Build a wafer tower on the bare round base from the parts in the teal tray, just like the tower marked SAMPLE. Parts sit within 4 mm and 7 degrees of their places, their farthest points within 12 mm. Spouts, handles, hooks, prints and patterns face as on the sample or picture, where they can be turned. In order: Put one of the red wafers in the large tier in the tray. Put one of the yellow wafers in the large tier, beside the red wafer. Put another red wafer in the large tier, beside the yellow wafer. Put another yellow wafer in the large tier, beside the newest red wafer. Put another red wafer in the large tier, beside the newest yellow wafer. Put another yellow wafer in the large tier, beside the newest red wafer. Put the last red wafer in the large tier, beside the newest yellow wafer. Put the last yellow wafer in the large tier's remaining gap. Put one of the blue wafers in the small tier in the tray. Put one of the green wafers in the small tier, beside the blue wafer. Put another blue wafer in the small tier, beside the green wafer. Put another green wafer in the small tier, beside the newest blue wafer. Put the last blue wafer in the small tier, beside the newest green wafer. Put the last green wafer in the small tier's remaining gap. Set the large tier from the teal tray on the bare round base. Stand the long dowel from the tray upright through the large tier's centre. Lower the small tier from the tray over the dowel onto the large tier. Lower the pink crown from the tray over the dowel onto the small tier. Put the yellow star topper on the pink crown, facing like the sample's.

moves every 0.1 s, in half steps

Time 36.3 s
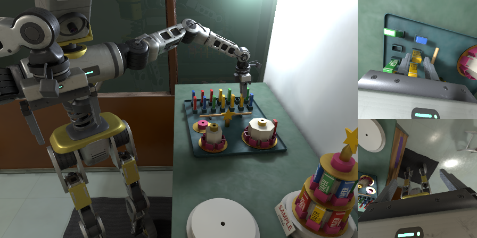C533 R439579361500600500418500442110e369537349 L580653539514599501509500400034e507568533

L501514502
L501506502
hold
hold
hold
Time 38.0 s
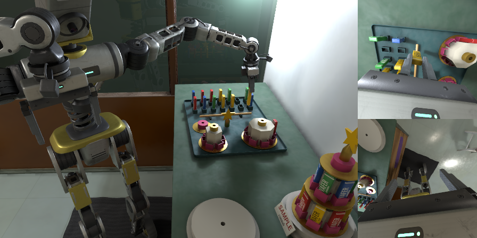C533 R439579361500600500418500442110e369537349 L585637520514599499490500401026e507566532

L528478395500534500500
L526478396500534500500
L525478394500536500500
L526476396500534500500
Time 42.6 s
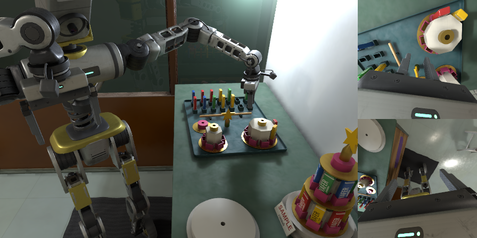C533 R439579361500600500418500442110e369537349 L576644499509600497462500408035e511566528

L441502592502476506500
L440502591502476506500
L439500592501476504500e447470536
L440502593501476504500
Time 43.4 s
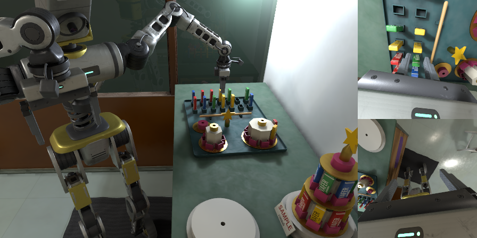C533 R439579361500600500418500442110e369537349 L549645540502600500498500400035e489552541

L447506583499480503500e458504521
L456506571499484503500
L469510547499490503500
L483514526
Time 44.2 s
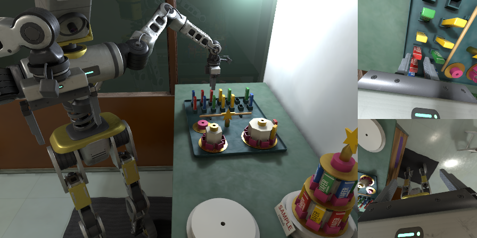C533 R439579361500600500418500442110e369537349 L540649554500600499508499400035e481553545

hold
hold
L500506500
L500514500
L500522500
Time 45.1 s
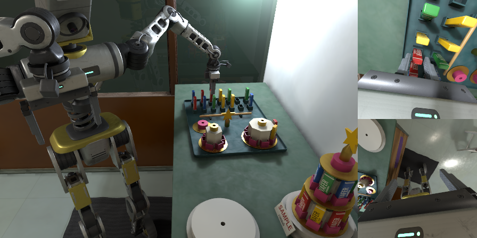C533 R439579361500600500418500442110e369537349 L540655554500600499508499400035e484556545

hold
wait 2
L500500500500500500489
hold
hold
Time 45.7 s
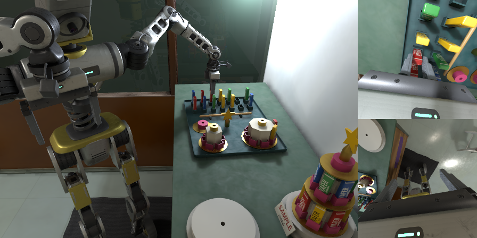C533 R439579361500600500418500442110e369537349 L540655554500600499508499400025e484556545

hold
L500490500
L500472500
L500444500
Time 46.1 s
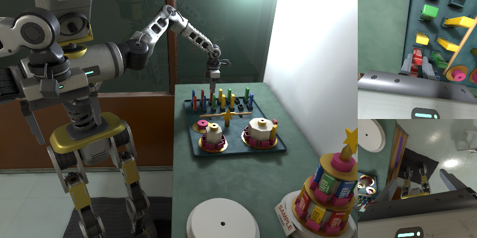C533 R439579361500600500418500442110e369537349 L540653554500600499508499400026e483555545

L500416500e470462498
L505406489500510500500e471462496
L513414472501526502500e483468492
L524434453501534502500
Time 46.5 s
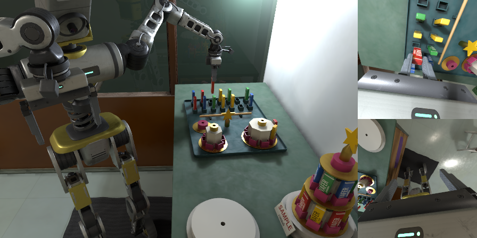C533 R439579361500600500418500442110e369537349 L542634551500600500499500400026e478547544

L533460437500536500500
L538480424500538500500
L540490420500538500500
L539496418498538501500
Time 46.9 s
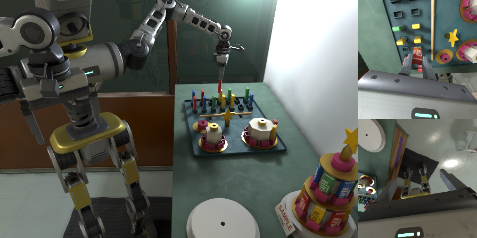C533 R439579361500600500418500442110e369537349 L550627535500600501471501404026e483545541

L539498418498536501500
L540498420500536500500e544520487
L540498420499536498500
L540498420499536498500
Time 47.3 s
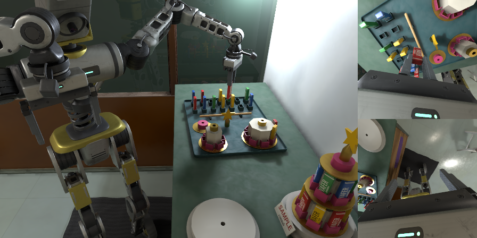C533 R439579361500600500418500442110e369536349 L559627517500600500445500416026e493549538

L539498421500538500500
L540500420500538500500
L540500420500536500500
L540500420500536500500
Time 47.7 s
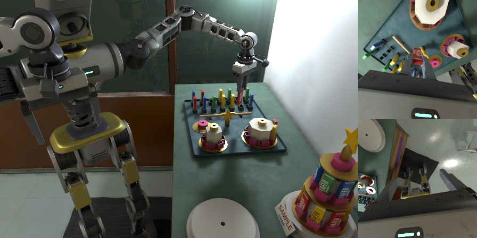C533 R439579361500600500418500442110e369536349 L568627500500600500424500436026e505555531

L538500420500536500500
L539500418499536498500
L540500420499536498500
L540500420500536500500
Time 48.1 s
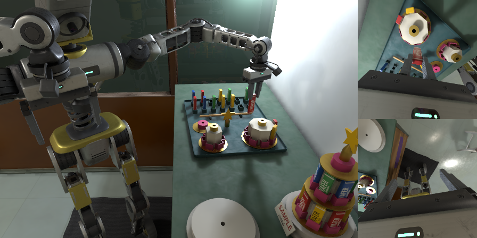C533 R439579361500600500418500442110e369536349 L576626482500600500409500459026e517568522

L540502420500538500500
L540502423500536500500
L536500425499532498500e535550416
L529502439499524498500e525526430
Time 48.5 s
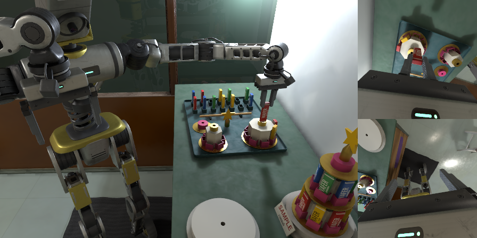C533 R439579361500600500418500442110e369536349 L585627464499600500401499486026e526583505

L518508462502514499500
L508514480
L504512492
L502508499499500498500
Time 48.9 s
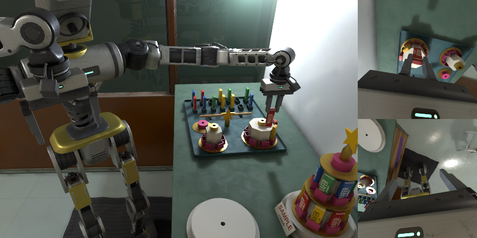C533 R439579361500600500418500442110e369537349 L588629459500600500400500492026e528586498

hold
hold
hold
L500518500
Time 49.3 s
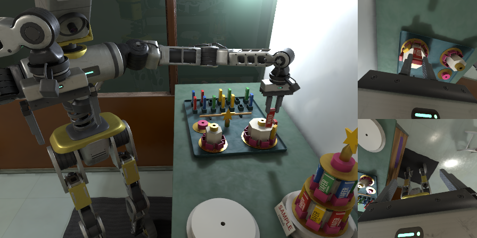C533 R439579361500600500418500442110e369537349 L588629459500600500400500492026e528586498

L500536500
L499556503
L501570504
L499564503499502498500
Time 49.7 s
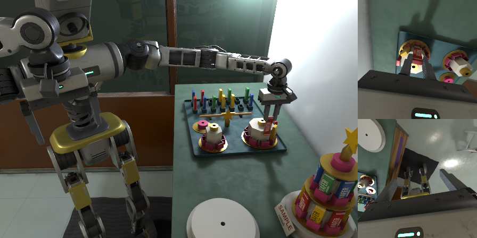C533 R439579361500600500418500442110e369537349 L588641459500600500400500492026e527588499

L500550500
L501538502
L500536500
L500532500
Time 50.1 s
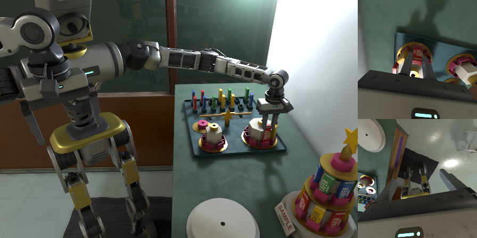C533 R439579361500600500418500442110e369537349 L588651460501600500400501493026e527591499

L500528500
L500514500
L500504500
hold
hold
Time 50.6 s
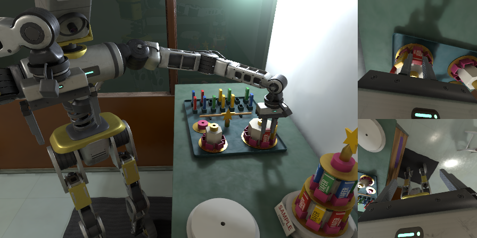C533 R439579361500600500418500442110e369537349 L588654460501600500400501493026e527592498

L500500500500500500509
hold
hold
hold
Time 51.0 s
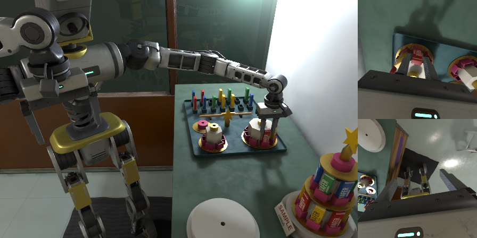C533 R439579361500600500418500442110e369537349 L588654460501600500400501493035e527592498

L500490500
L499472503
L495464518500492500500
L487470545500480500500
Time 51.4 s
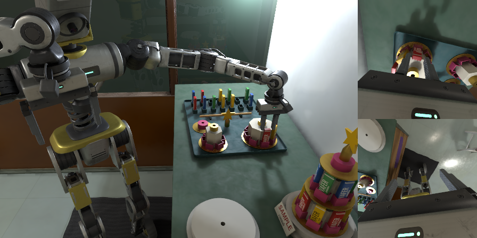C533 R439579361500600500418500442110e369537349 L587650461501600500400501490035e526590501

L482482563500470500500
L483492564500464500500
L483498562500462500500
L482498560499462503500
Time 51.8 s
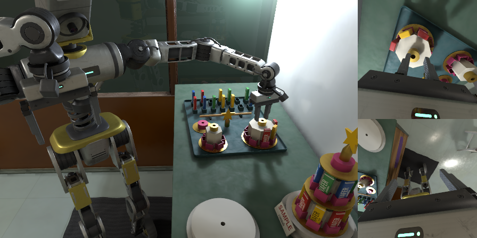C533 R439579361500600500418500442110e369537349 L583647475501600500406501465035e522581513

L483498562499462503500
L483500562500462500500
L482498563500462500500
L482498563500464500500
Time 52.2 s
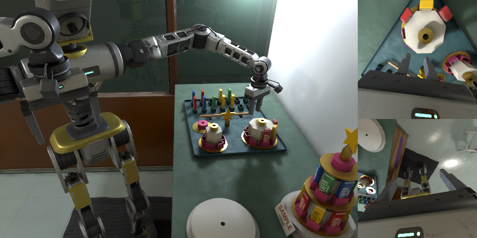C533 R439579361500600500418500442110e369537349 L579647489500600500421500439035e518569520

L482498560500464500500
L482498560500462500500
L483500562500462500500
L483500562500462500500
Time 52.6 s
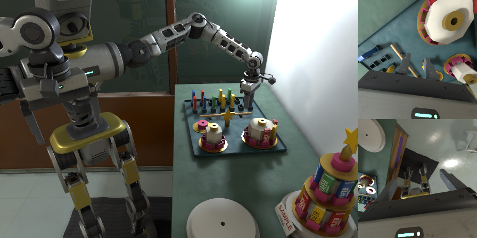C533 R439579361500600500418500442110e369537349 L576647502501600500441501419035e514560523

L482498560500462500500
L482498560500464500500
L483498562499464503500
L483498562499462503500
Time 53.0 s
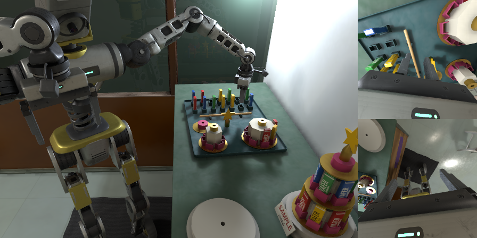C533 R439579361500600500418500442110e369537349 L572646516500600500467500406035e511554525

L483498562500462500500
L483498562502462499500
L483498562500464500500
L481500561500466500500
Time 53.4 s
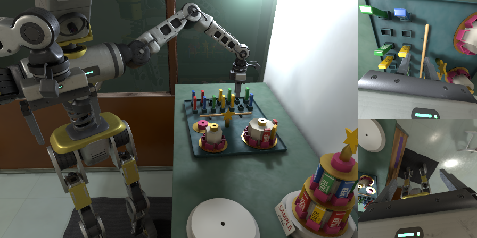C533 R439579361500600500418500442110e369537349 L568646530500600500496500400035e508551527

L485504553500474500500
L490510538500488500500
L493514519
L497512507501500502500
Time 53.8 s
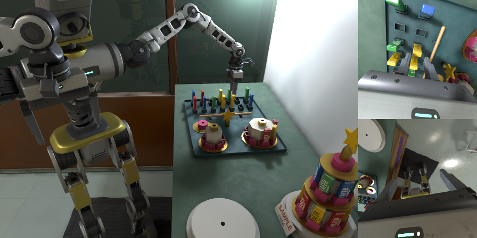C533 R439579361500600500418500442110e369537349 L565648538500600500508500400035e507552529

L500508500
L500504500
hold
hold
hold
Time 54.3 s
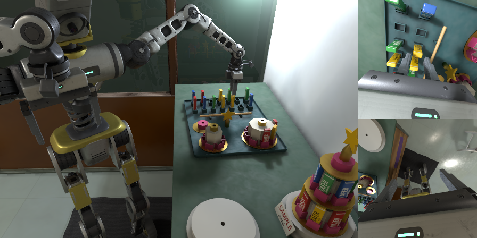C533 R439579361500600500418500442110e369537349 L565649538500600500508500400035e507552528

L500506500
L500514500
L500522500
L500526500
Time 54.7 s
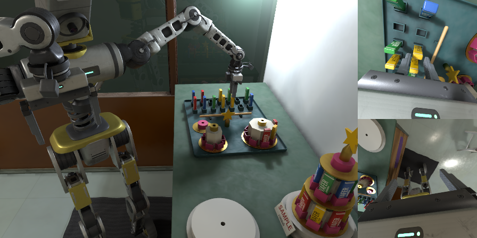C533 R439579361500600500418500442110e369537349 L565652538499600500508500400035e508554528

L501522502
L500516500
L500508500
hold
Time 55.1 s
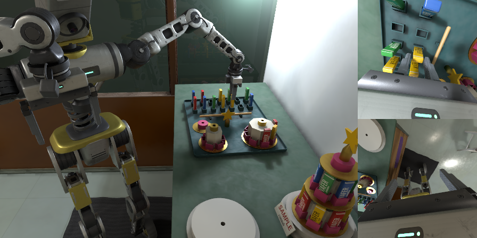C533 R439579361500600500418500442110e369537349 L565655539499600500508500400035e509556528

hold
hold
L500500500500498500489
hold
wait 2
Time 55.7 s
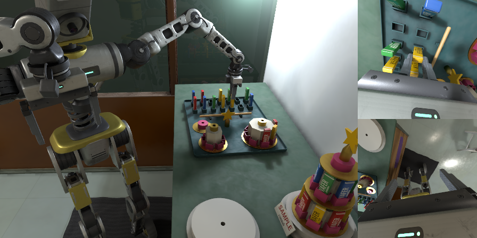C533 R439579361500600500418500442110e369537349 L565655539499600500509500400026e509556528

L500490500
L500472500
L501448490e479472509
L502428474
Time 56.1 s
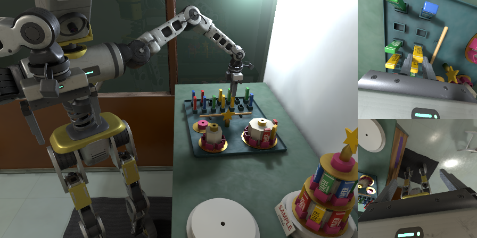C533 R439579361500600500418500442110e369537349 L565649538499600500509500400026e507553529

L508432447499490498497
L512456417500478500500
L514476399500470500500
L514482395500466500500
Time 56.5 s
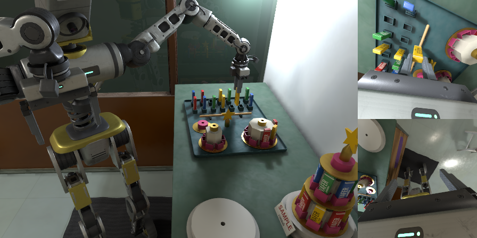C533 R439579361500600500418500442110e369537349 L568638521500600500523500403025e506545525

L515482393500464500500
L515482393498464501500
L515482393498464501500
L515480393499466498500
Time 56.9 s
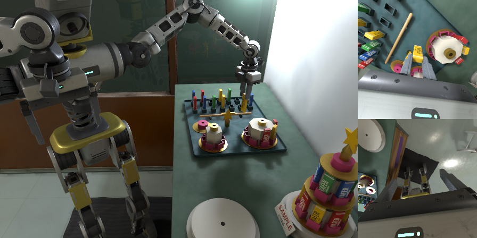C533 R439579361500600500418500442110e369537349 L571634498500600501548501412025e512543518

L515480393499466498500
L515480393500464500500
L515482401498466501500
L514484409497470499500
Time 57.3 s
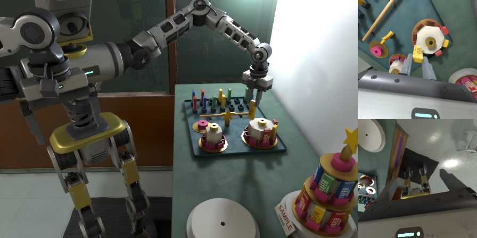C533 R439579361500600500418500442110e369537349 L574630475499600501569501428025e518545508

L512486427499478498500
L507492450499490498500
L504498471
L502504489
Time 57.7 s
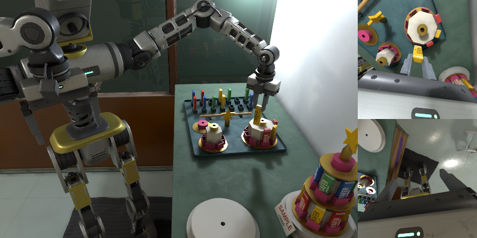C533 R439579361500600500418500442110e369537349 L576628463500600501576500435025e521544500

L501506497
hold
hold
hold
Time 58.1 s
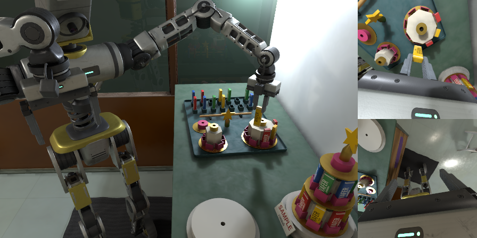C533 R439579361500600500418500442110e369537349 L576629463500600500576500435025e522544500

L500518500
L500536500
L501558502
L502570503499498503500
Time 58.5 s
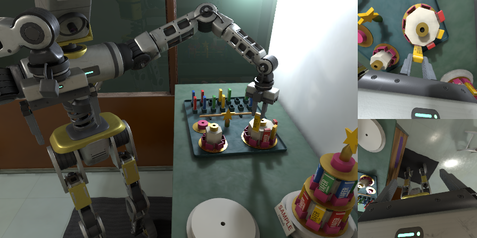C533 R439579361500600500418500442110e369537349 L576639463500600500576500435025e524548499

L502562503
L501548502500500500500
L500540500
L500536500
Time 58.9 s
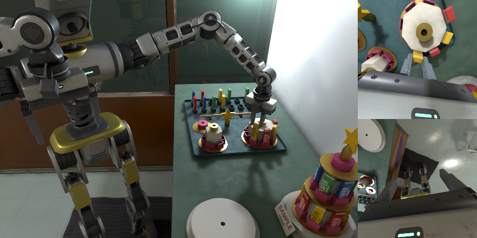C533 R439579361500600500418500442110e369537349 L576650463499600500576501435025e526554496

L502532499
L500526500
L500516500
hold
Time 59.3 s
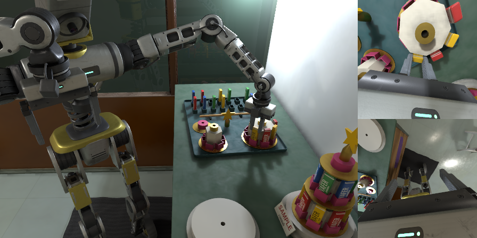C533 R439579361500600500418500442110e369537349 L576654463499600500576501435025e528557494

hold
L500500500500500500509
hold
hold
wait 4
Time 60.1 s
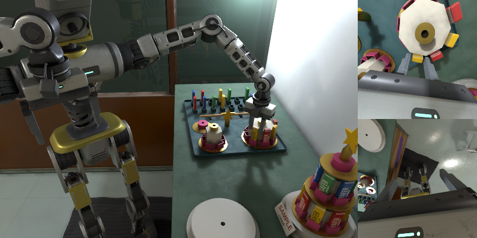C533 R439579361500600500418500442110e369537349 L576654463499600500576501435034e528557494

hold
L500496500
L500480500
L496466505500502500500
L476462526500508500500e480460528
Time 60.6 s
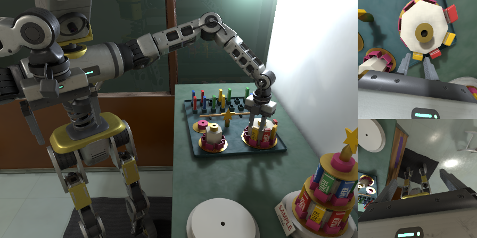C533 R439579361500600500418500442110e369537349 L576650464499600500576501435034e527555496

L457468551500514500500e469446540
L442480568500520500500e460446551
L432492579500526500500
L430500583500528500500
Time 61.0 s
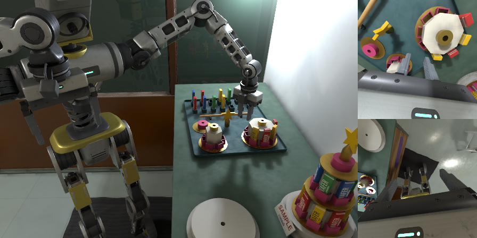C533 R439579361500600500418500442110e369537349 L564646477500600500565500424034e518543507

L431500584500528500500
L430500586503526501500
L430500586503526501500
L430500586501528502500
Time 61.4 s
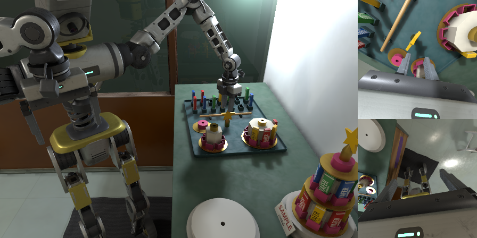C533 R439579361500600500418500442110e369537349 L548646496500600500548500412034e508534515

L429500584501528502500
L429502584500526500500
L430502583500526500500
L430500583501528502500
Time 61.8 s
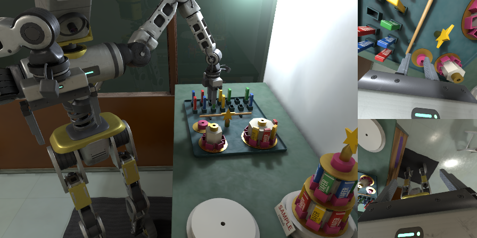C533 R439579361500600500418500442110e369537349 L533646514500600499529499404034e495530523

L431500584503528501500
L434500578501524502500
L444500567501520502500
L459506547500512500500
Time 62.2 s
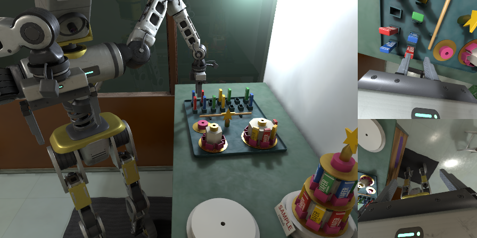C533 R439579361500600500418500442110e369537349 L519646531500600500511500401034e482529531

L476514526500506500500
L492514513
L498512504
hold
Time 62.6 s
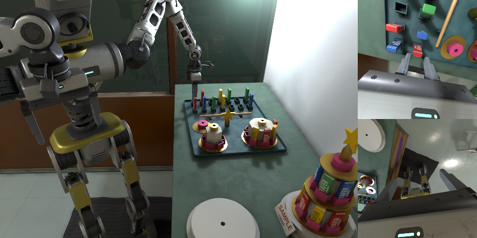C533 R439579361500600500418500442110e369537349 L515649534500600500508500400034e480530533

hold
hold
L500508500
L500514500
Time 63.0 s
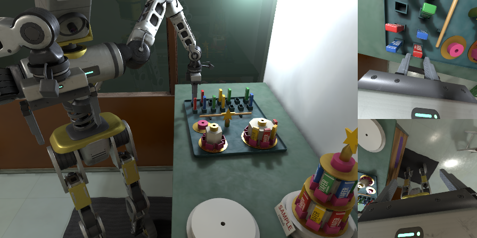C533 R439579361500600500418500442110e369537349 L515649534500600500508500400034e481531533

L501522502
L501526502
L500522500
L500514500
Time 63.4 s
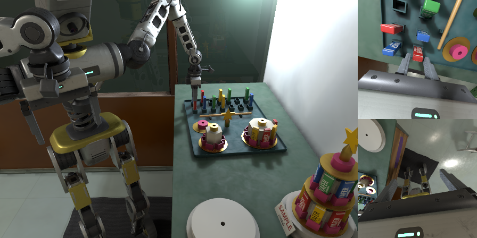C533 R439579361500600500418500442110e369537349 L515654534500600500508500400034e485534533

L500508500
hold
hold
hold
L500500500500500500489
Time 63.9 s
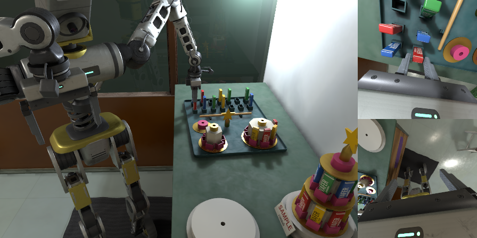C533 R439579361500600500418500442110e369537349 L515655534500600500508500400034e486534533

hold
hold
hold
L500490500
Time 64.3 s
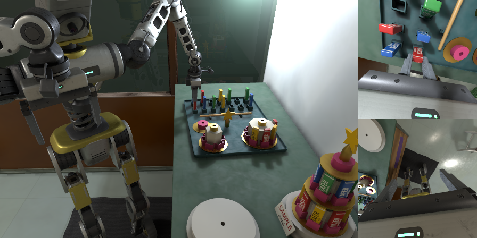C533 R439579361500600500418500442110e369537349 L515655534500600500508500400026e486534533

L500472500
L504450495
L512426485
L528424467
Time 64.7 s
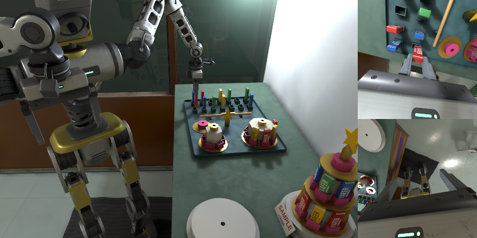C533 R439579361500600500418500442110e369537349 L517642532500600500508500400026e479528531

L550444445
L563462432e529488476
L566468427e535494477
L566468427e539498476
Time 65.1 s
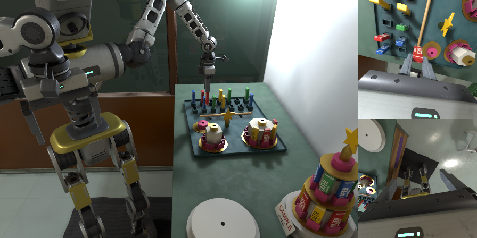C533 R439579361500600500418500442110e369537349 L531633517500600500508500400026e483524525

L566470427e542502477
L567478424e547508476
L570484424
L570488424
